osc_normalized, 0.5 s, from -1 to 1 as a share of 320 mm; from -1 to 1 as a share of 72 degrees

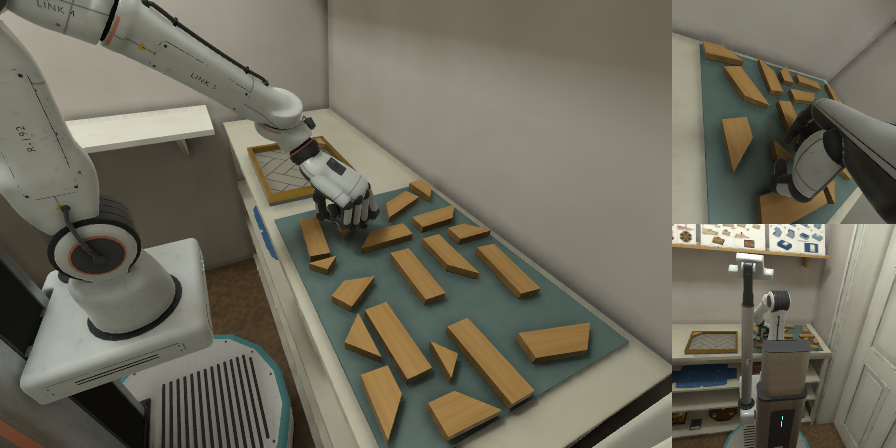R 524 -1 869, 0 0 -100, 73 -68 0, 17, tips 24 40 155, 25 93 157, 9 62 105, -14 57 94, -30 55 85. Base. Camera 274 -530 1326, 31 73 -61, 92 -40 0

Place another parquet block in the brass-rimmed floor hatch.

[-0.001, 0.002, -0.018, 0.000, 0.000, 0.000, 0.75, 0.000, 0.000, 0.000, 0.000, 0.000, 0.000, 0.000, 0.000, 0.000, 0.000, 0.000, 0.000, 0.000, 0.000, 0.000, 0.000, 0.000, 0.000]
